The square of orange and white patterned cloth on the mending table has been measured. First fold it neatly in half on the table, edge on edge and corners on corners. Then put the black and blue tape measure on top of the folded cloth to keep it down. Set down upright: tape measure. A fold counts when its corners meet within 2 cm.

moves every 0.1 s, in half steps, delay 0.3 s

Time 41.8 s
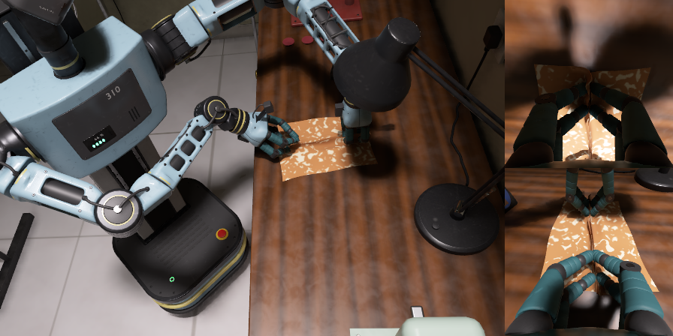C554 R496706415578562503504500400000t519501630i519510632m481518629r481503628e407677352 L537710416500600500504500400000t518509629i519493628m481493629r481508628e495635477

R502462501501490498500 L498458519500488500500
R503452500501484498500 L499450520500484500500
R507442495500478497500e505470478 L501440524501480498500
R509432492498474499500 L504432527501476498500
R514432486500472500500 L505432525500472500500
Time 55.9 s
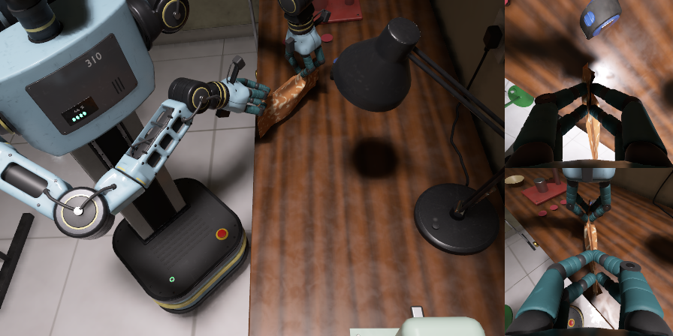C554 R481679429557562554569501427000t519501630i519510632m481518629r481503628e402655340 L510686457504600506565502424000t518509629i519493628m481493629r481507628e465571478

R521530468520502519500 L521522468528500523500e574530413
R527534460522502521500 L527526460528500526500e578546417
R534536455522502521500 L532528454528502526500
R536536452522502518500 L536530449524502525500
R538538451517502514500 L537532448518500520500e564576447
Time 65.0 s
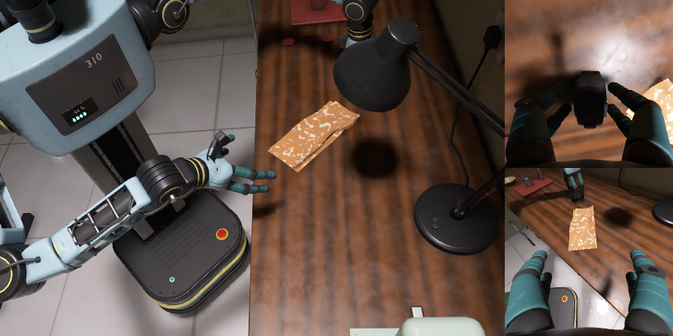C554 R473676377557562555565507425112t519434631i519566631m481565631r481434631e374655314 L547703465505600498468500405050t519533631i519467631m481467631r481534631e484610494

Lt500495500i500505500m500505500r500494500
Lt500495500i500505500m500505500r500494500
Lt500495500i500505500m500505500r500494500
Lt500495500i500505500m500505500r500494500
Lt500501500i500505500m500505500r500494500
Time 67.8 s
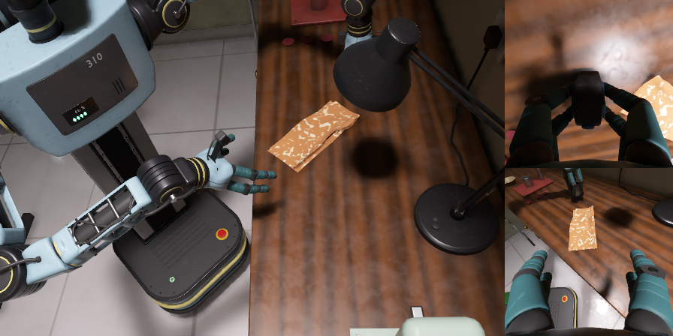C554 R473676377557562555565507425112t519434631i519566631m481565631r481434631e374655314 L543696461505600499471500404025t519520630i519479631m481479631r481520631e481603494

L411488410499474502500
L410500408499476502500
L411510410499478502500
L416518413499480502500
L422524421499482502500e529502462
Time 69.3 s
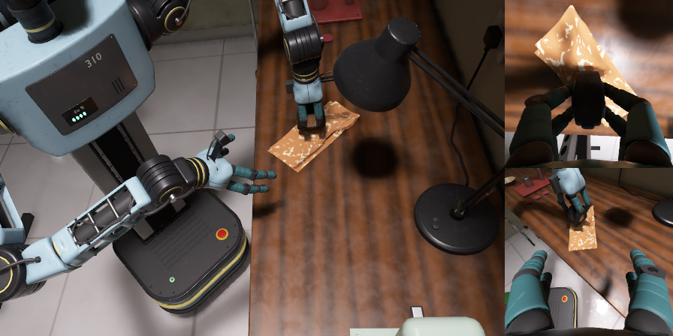C554 R473676377557562555565507425112t519434631i519566631m481565631r481434631e374655314 L511696426505600500502500400025t519520630i519479631m481479631r481520631e485593481

L498512499
L498520499
L498524499
L498524499
L498518499
L498510499
L497504500
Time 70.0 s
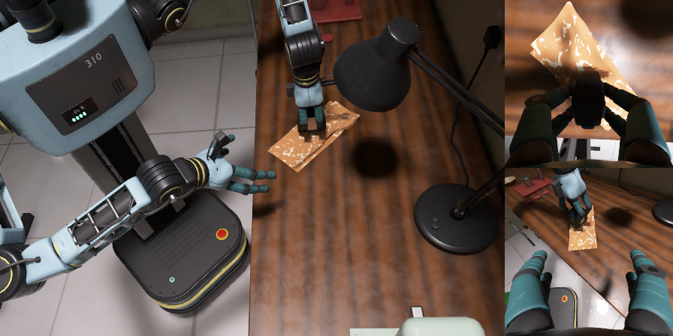C554 R473676377557562555565507425112t519434631i519566631m481565631r481434631e374655314 L511700425505600500502500400025t519520630i519479631m481479631r481520631e487596480

hold
hold
hold
hold
hold
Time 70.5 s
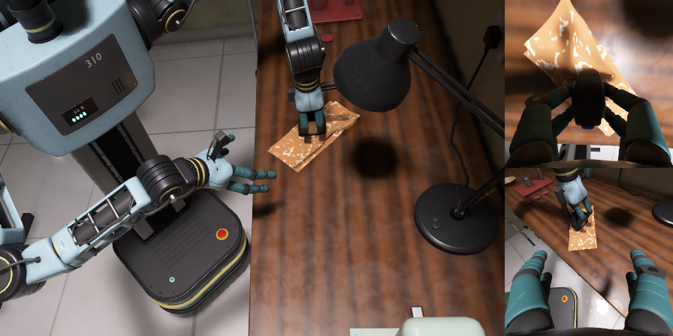C554 R473676377557562555565507425112t519434631i519566631m481565631r481434631e374655314 L511703425505600500502500400025t519520630i519479631m481479631r481520631e488597479

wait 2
L497498500t500484494i500527488m500526488r500474489
Lt501500500i500499500m500499500r500500501
Lt500502500i500498500m500498500r500502500
L497498500t500504500i500496500m500496500r500504500
Lt499510500i500490500m500490500r500511499
Lt500515500i500485499m500485499r500515499
Lt500511501i500489500m500489500r500511500
Li500494500m500494500
Li500499500
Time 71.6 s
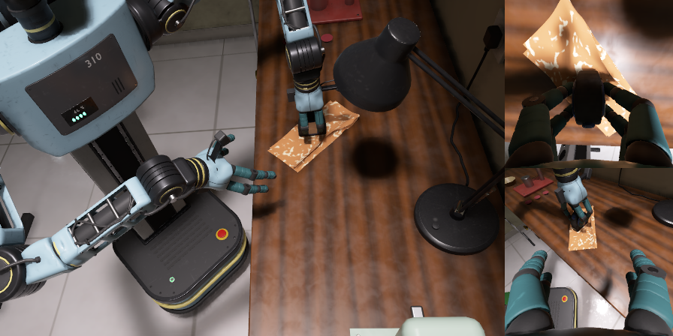C554 R473676377557562555565507425112t519434631i519566631m481565631r481434631e374655314 L511703425505600500502500400039t519527630i519472631m481472631r481528631e488597479

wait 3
L497482500t500512500i500488500m500488500r500512500
L497462500t500524500i500476500m500476500r500524500
L497436500t500525501i500471500m500471500r500529500
L497414503t500518500
L504396514500506500500t500510499e452458530
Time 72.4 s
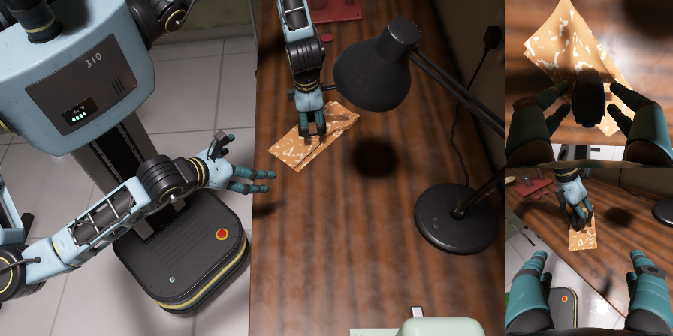C554 R473676377557562555565507425112t519434631i519566631m481565631r481434631e374655314 L511702425505600500502500400066t519542631i519460631m481459631r481541632e487596480

L514388530502512501500t500504499r500504499e443458538
L527392553502518501500i500499500m500499500
L537402574502520501500
L546416592502524501500
L549430602502528501500
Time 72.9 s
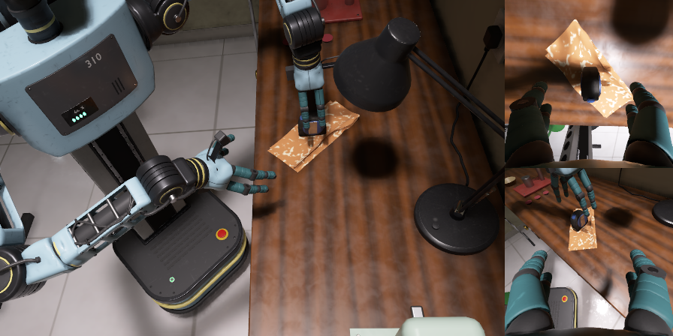C554 R473676377557562555565507425112t519434631i519566631m481565631r481434631e374655314 L514680430506600500497500400112t519566631i519434631m481434631r481566631e476588488

L550444603502530501500
L546456599503530500500
L538468583503526500500
L528480564503520500500
L515490538
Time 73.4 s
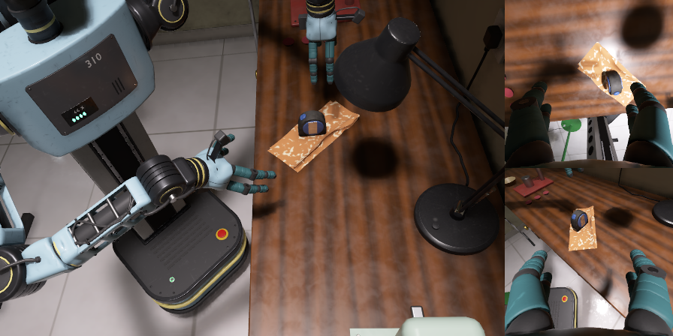C554 R473676377557562555565507425112t519434631i519566631m481565631r481434631e374655314 L523666448505600498479499402112t519566631i519434631m481434631r481566631e465587498

L505494519
hold
L499498502
hold
hold
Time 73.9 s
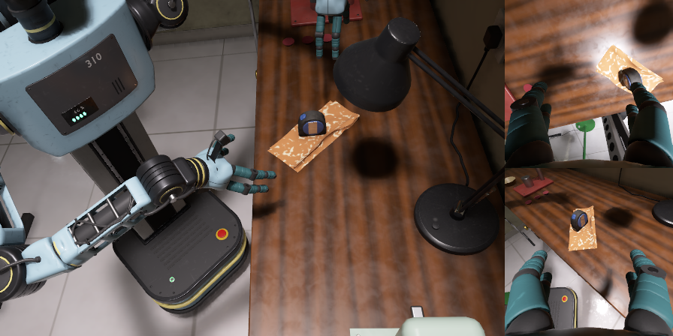C554 R473676377557562555565507425112t519434631i519566631m481565631r481434631e374655314 L528663459505600498468500405112t519566631i519434631m481434631r481566631e463588500

L497498500
hold
hold
hold
hold
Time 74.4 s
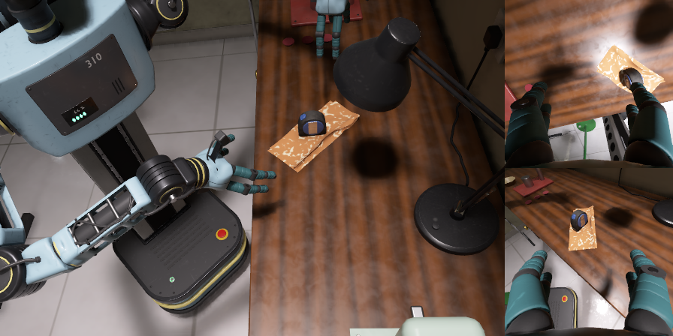C554 R473676377557562555565507425112t519434631i519566631m481565631r481434631e374655314 L528663459505600499468500405112t519566631i519434631m481434631r481566631e463588500

hold
hold
hold
hold
hold
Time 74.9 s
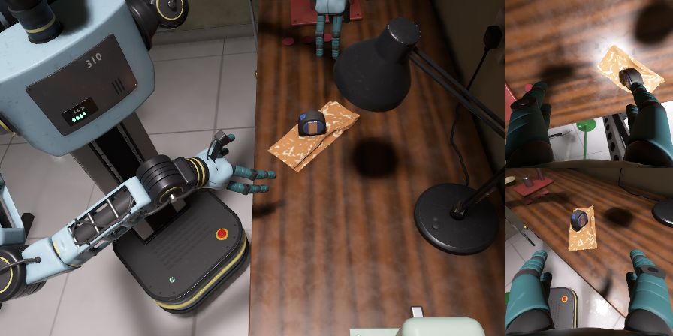C554 R473676377557562555565507425112t519434631i519566631m481565631r481434631e374655314 L528663459505600499468500405112t519566631i519434631m481434631r481566631e463588500

done
